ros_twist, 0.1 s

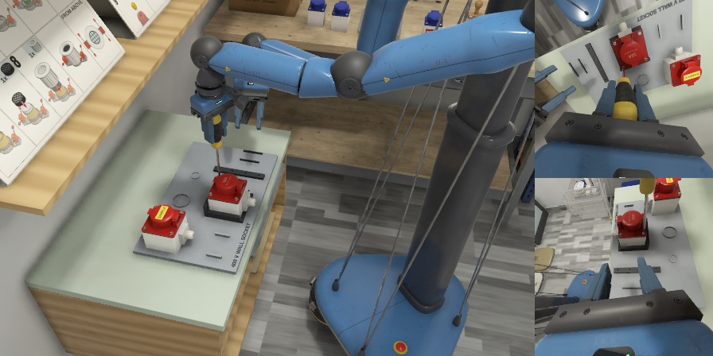R 412 -315 163, 43 64 -64, 83 -55 0, 47. L 537 -238 233, 0 0 -100, 96 30 0, 30. Base. Camera 868 694 1025, -33 -64 -69, -89 46 -1

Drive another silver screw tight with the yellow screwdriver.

right_twist: {linear: {x: 0.000, y: 0.000, z: 0.000}, angular: {x: 0.00, y: 0.00, z: 0.00}}
right_gripper: {position: 0.047}
left_twist: {linear: {x: -0.007, y: 0.000, z: 0.001}, angular: {x: 0.00, y: 0.00, z: 2.06}}
left_gripper: {position: 0.000}
cmd_vel: {linear: {x: 0.000, y: 0.000}, angular: {z: 0.00}}
